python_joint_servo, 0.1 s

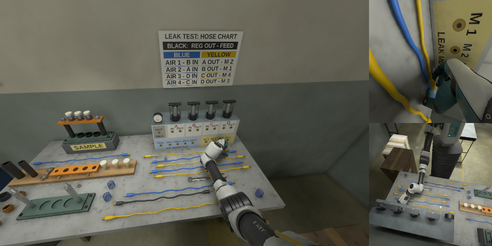R joints 32 16 48 -42 -50 12, 563 -531 842, -18 -72 -67, 97 -24 0, 8, tips 17 31 106, 18 63 108, 6 44 74, -10 40 66, -21 39 60. Torso joints 378. Base. Head -22 33. Camera 84 -37 1498, 76 -31 -56, -38 -93 1
arm.servo_j([0.561, 0.283, 0.844, -0.727, -0.868, 0.215])
arm.gripper.move(0.008)
arm.move_thumb(0.017, 0.031, 0.106)
arm.move_index(0.018, 0.063, 0.108)
arm.move_middle(0.006, 0.044, 0.074)
arm.move_ring(-0.010, 0.040, 0.066)
arm.move_little(-0.021, 0.039, 0.060)
torso.move(0.378)
base.move(0.000, 0.000, 0.000)
head.move(-0.385, 0.578)

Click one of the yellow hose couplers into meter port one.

arm.servo_j([0.561, 0.282, 0.837, -0.727, -0.866, 0.217])
arm.gripper.move(0.000)
arm.move_thumb(0.021, 0.056, 0.091)
arm.move_index(0.024, 0.037, 0.091)
arm.move_middle(0.006, 0.044, 0.071)
arm.move_ring(-0.010, 0.040, 0.063)
arm.move_little(-0.020, 0.039, 0.057)
